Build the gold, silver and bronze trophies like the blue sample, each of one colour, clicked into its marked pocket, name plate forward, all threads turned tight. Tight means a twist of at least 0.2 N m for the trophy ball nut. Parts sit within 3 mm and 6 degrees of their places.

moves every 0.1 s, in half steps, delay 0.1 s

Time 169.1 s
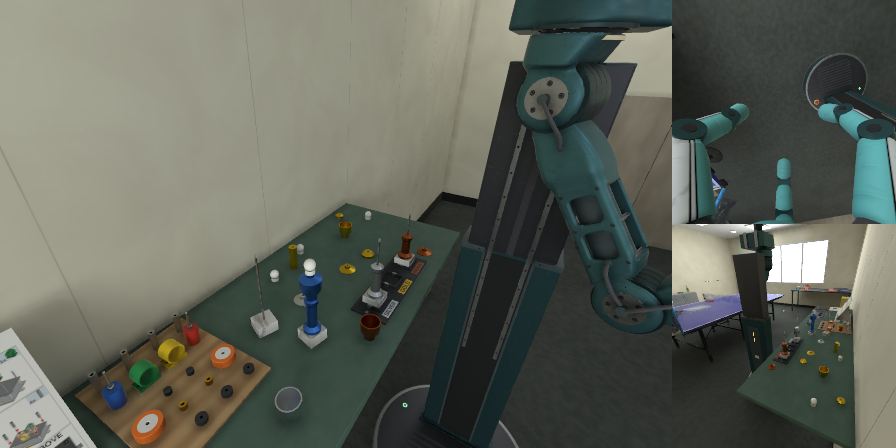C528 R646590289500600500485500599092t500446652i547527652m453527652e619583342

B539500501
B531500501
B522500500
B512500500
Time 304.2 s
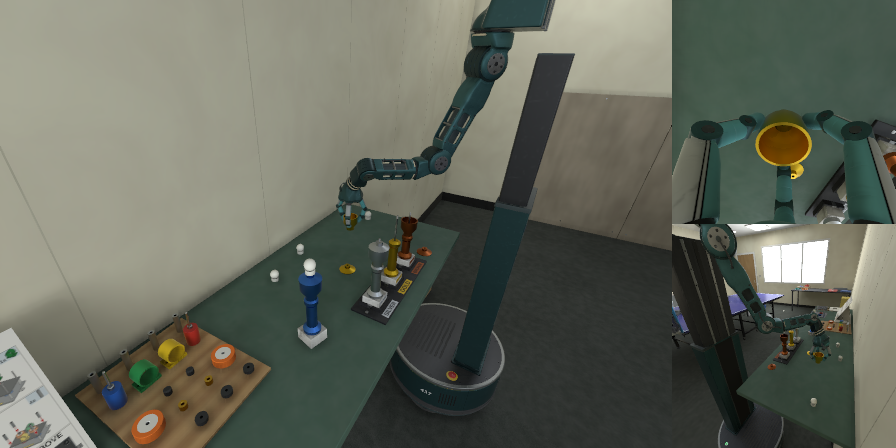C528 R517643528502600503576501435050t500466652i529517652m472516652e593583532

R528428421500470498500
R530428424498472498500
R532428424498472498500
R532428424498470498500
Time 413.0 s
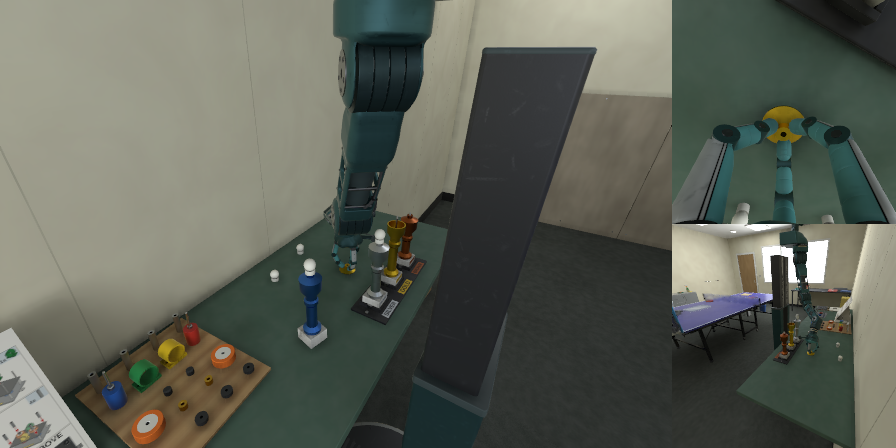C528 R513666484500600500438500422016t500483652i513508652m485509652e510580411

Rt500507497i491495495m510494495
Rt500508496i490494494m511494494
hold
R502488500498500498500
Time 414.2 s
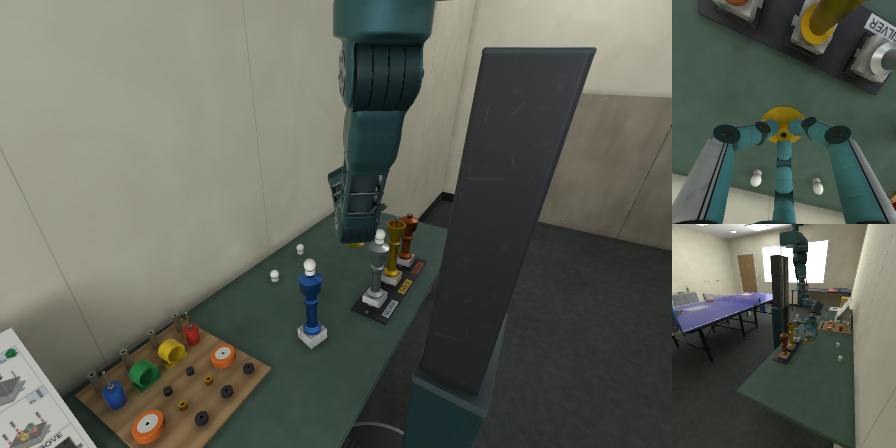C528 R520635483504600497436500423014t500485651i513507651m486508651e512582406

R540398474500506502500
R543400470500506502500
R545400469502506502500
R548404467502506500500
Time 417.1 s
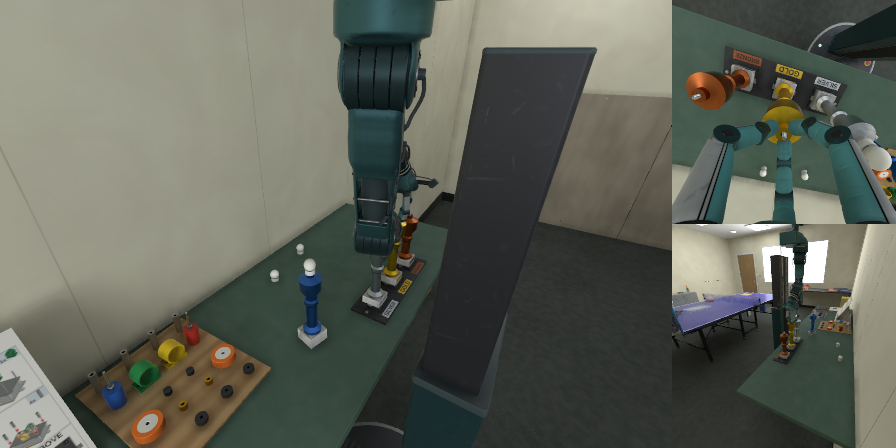C528 R549609465501600500429500430014t500485651i513507651m487508651e523585398

hold
Rt500509496i489493494m512494494
Rt500503499i496498498m504498498
Rt500499500i501500500m499500500
Rt500499500i501501500
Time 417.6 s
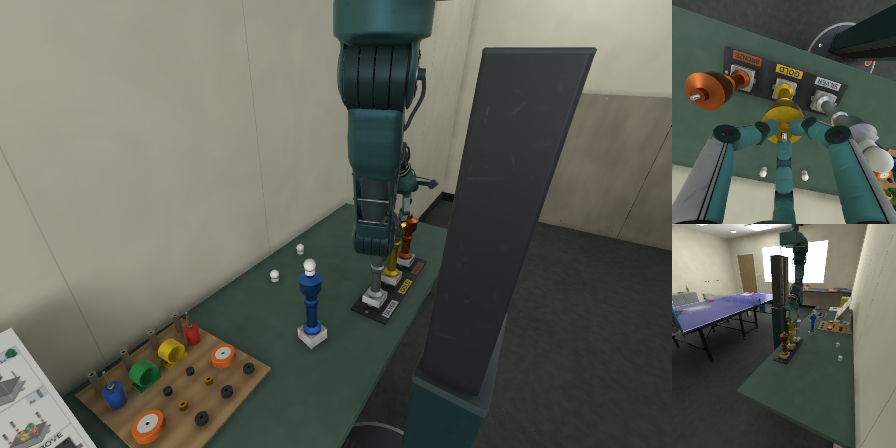C528 R549609465501600500428500430015t500484651i513508651m486508651e523585398

Rt500498500i501501500m499501500
Rt500498500i502501500m498501500
Rt500494500i506503500m495503500
Rt500491501i509505501m492505501
Rt500492501
Rt500495501i505503501m495503501
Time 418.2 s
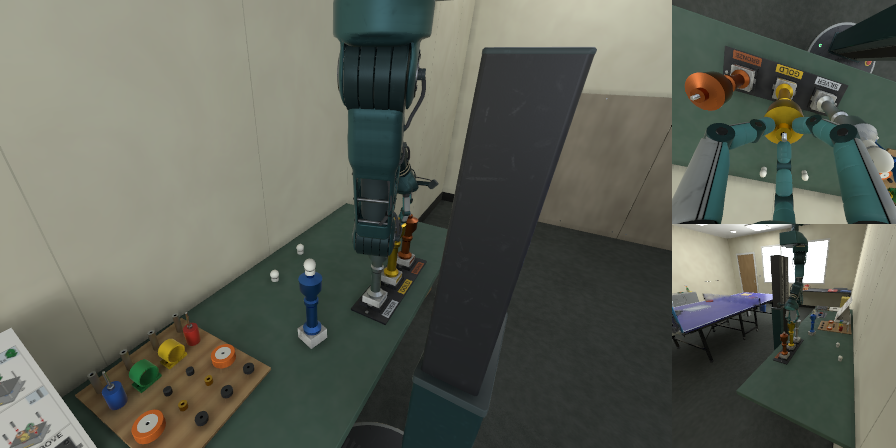C528 R549609465501600500429500430029t500477652i519511651m480511651e523585398

Rt500497500i503502500
Ri502501500
R500496500
R500478500
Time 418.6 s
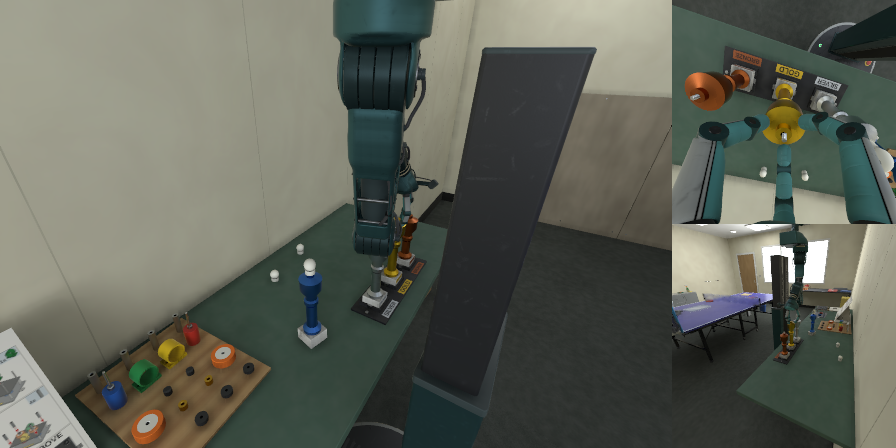C528 R549609465501600500429500430040t500471652i525514652m476514652e523585398

R498460500
R496456501
R490464502500498500500
R471472506500492500500
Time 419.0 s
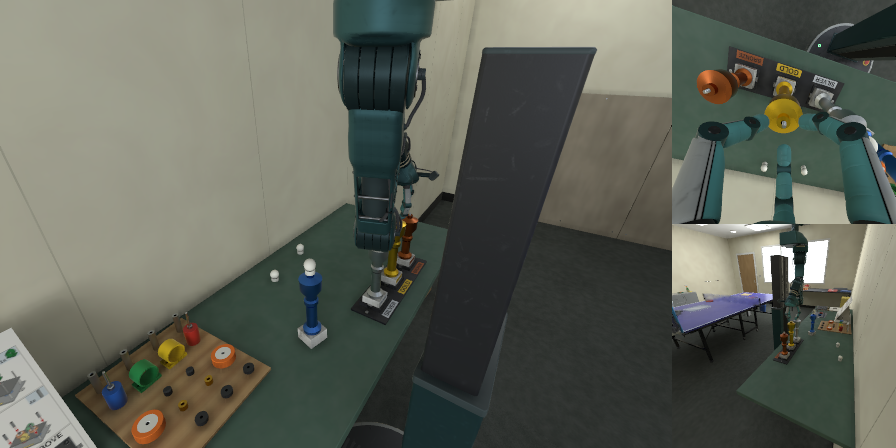C528 R548601465501600500429501430041t500471652i525514652m476514652e523584401

R450482508498486500500
R425502511498482500500
R409524510498480500500
R401540509496478499500
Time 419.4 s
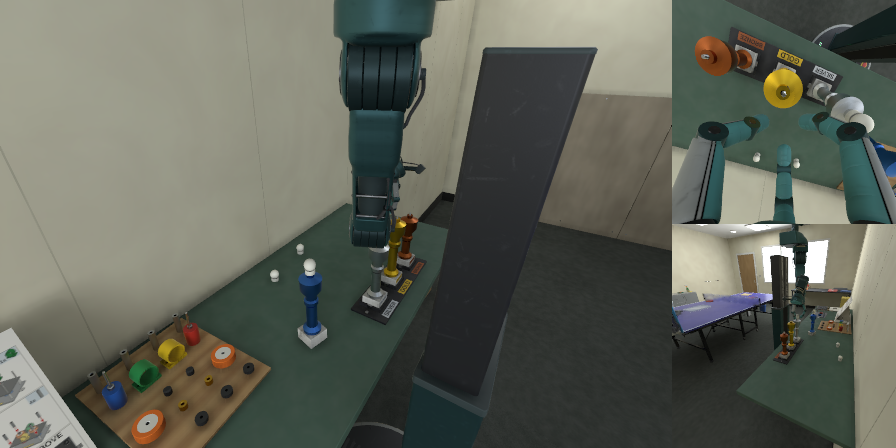C528 R537600467501600499436500423041t500471652i525514652m476514652e520583403

R401546509496480499500
R404552507498480502500
R404554507500480502500
R406554506498480502500
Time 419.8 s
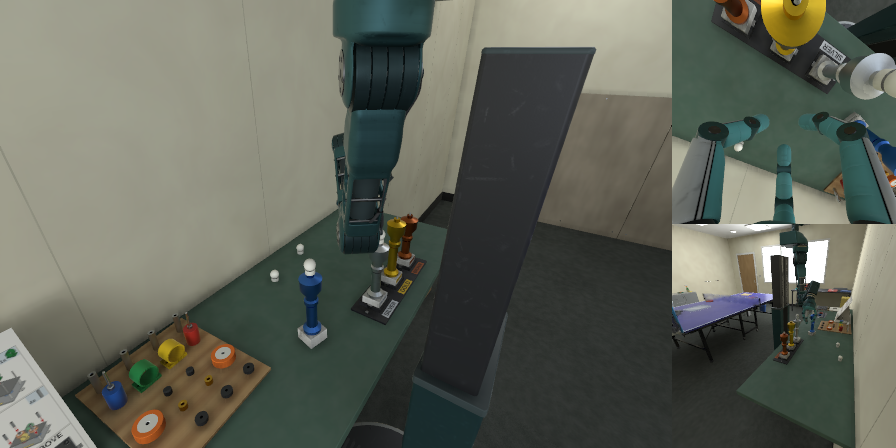C528 R516610469502600497449499414041t500471652i525514652m476514652e514585399

R406554506498480502500
R404554505499480504500
R404554505500480502500
R404552505500480502500
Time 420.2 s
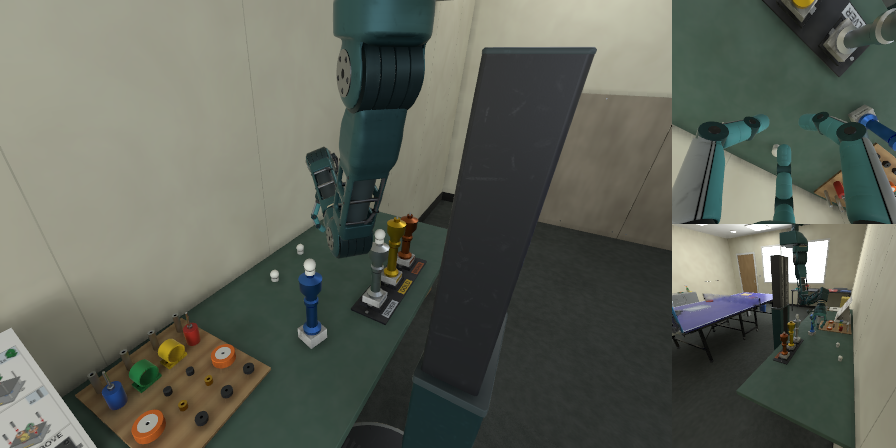C528 R496621470502600496462497408041t500471652i525514652m476514652e509585397

R406552506500480502500
R407554502500480502500
R405554501500480502500
R405552499502480502500
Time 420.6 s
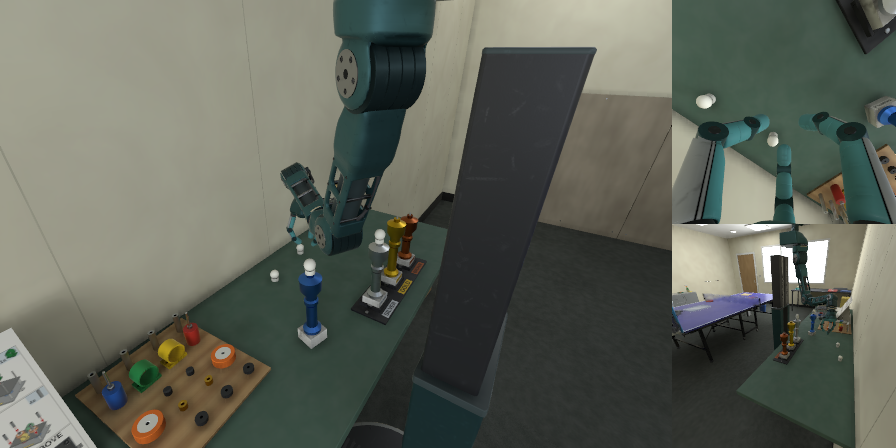C528 R476633471502600495476496403041t500471652i525514652m476514652e503584399

R405552497504480503500
R412554492504480503500
R418552491505480505500
R436546492505482505500
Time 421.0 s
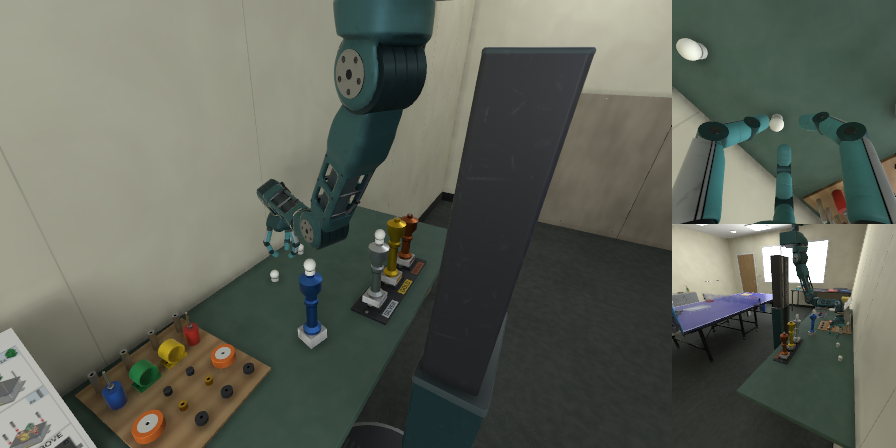C528 R455645470501600498492498400041t500471652i525514652m476514652e493581402

R457538493506486503500
R478530497
R494528497
R502520500
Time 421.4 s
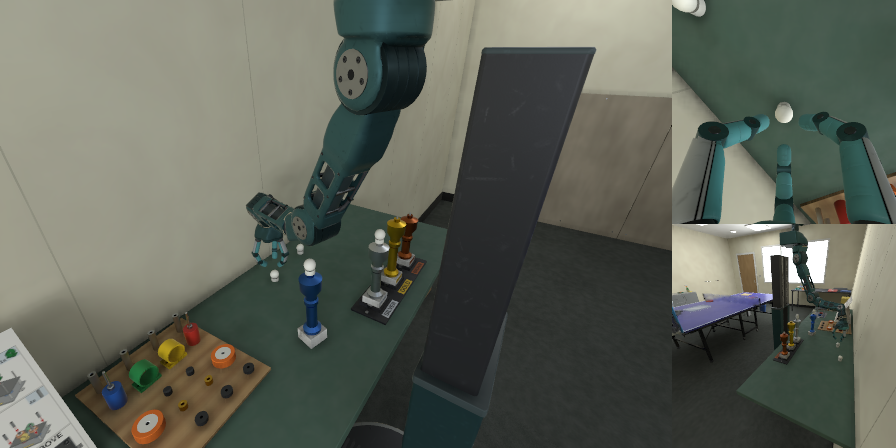C528 R449652469501600500499500400041t500471652i525514652m476514652e490580402

R502510500
hold
hold
R500500500
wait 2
R500514500
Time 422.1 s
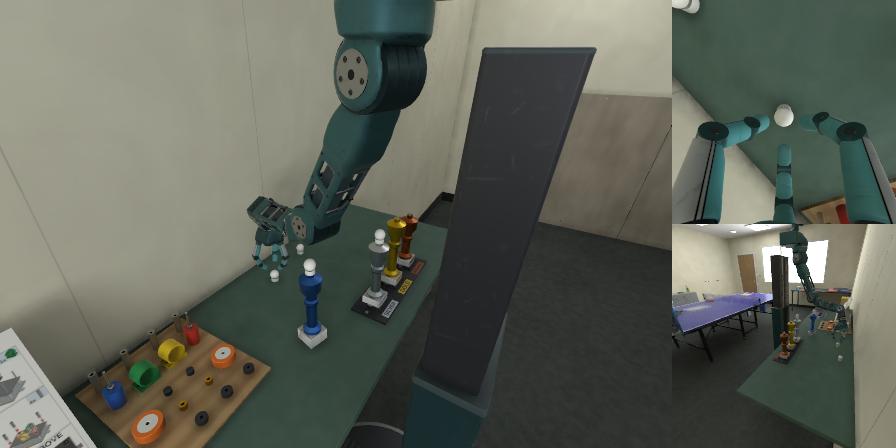C528 R449654469500600500498500400041t500471652i525514652m476514652e490579403

R500530500
R500540500
R500540500
R500534500
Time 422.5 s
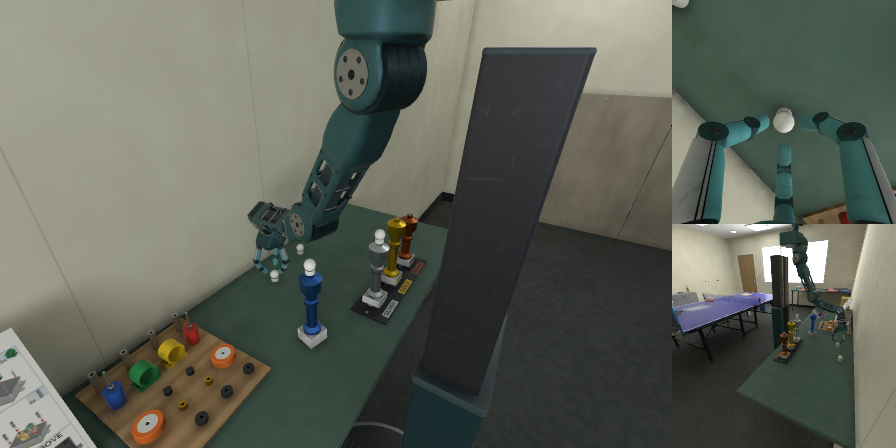C528 R449659469500600500498500400041t500471652i525514652m476514652e489578404

R500526502
R500514500
hold
hold
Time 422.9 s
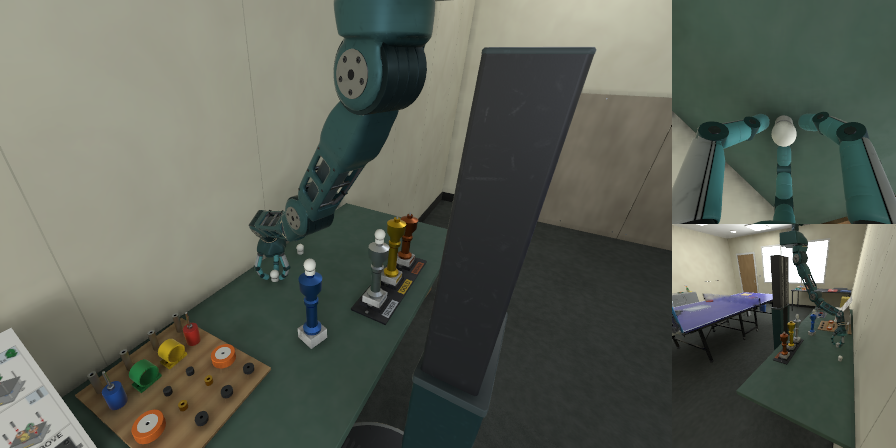C528 R449665469500600500498500400041t500471652i525514652m476514652e486576407

hold
Rt500505500i496498500m504497500
Rt500511500i491495500m509495500
Rt500502500i498499500m502499500
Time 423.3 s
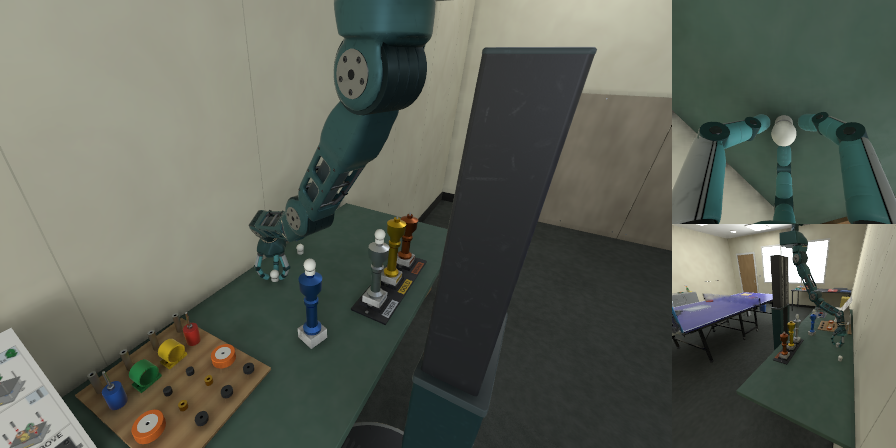C528 R449665469500600500498500400036t500474652i523513652m477513652e487576407

Rt500507497i490494496m510494496
Rt500503499i496498499m504498499
Rt500511496i488493494m513493494
Rt500517493i480488489m520488489
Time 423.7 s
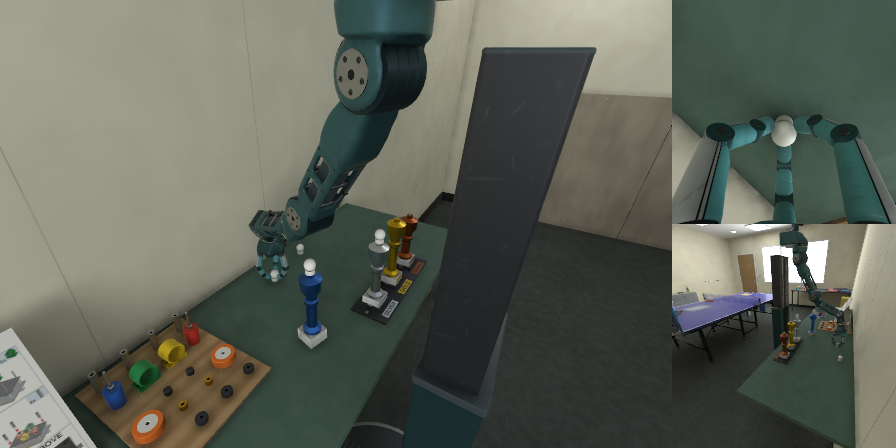C528 R449665469500600500498500400026t500478652i519511652m482511652e487576407

Rt500519491i477487486m524486485
Rm523487486
R500500500i478487487
R502494500
R506482501498500500500
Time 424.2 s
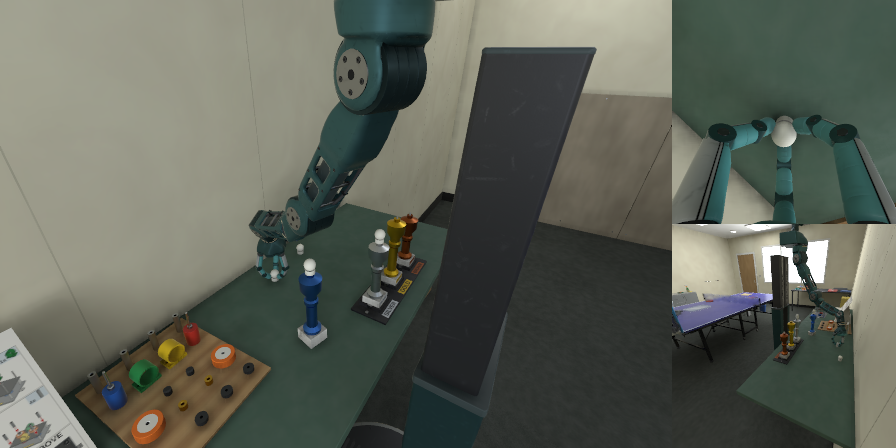C528 R449665469500600500498500400023t500480652i518510651m483510651e487576407

R517470505498504500500
R537462512498508500500
R558458519498514498500
R577452524498516498500
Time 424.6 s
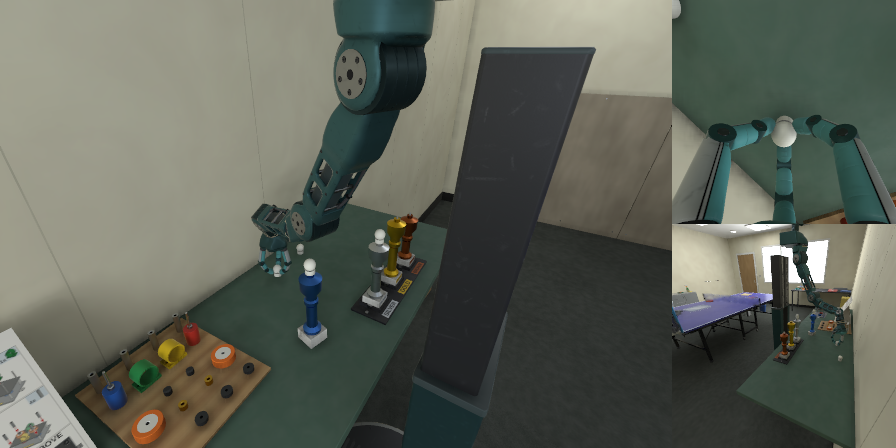C528 R453659470500600499496499400023t500480652i517510651m483510651e491579404

R589448528498516498500
R595448529498516498500
R595448527498516498500
R595448525498516498500
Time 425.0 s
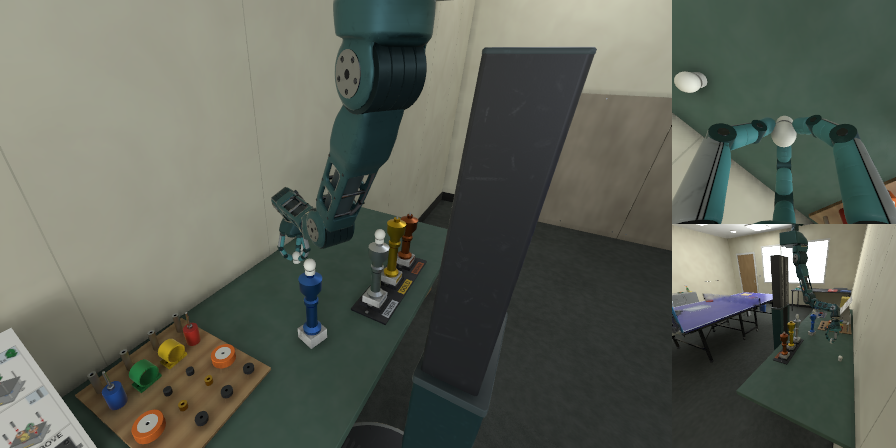C528 R470649476501600498484498401023t500480652i517510651m483510651e499582402

R595448525498516498500
R595446525498516498500
R595446525500516498500
R593446525500514498500
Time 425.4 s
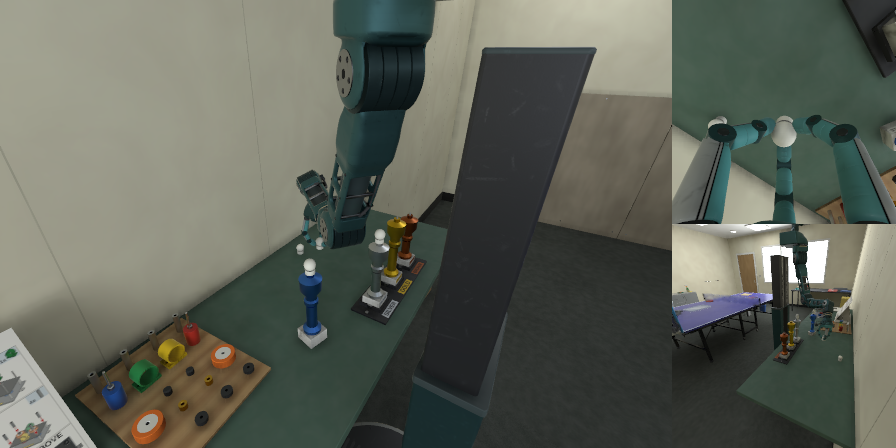C528 R491638481502600497472498404023t500480652i517510651m483510651e506583403

R594446523500514498500
R596446523500514498500
R596446521500516498500
R596446519500516500500
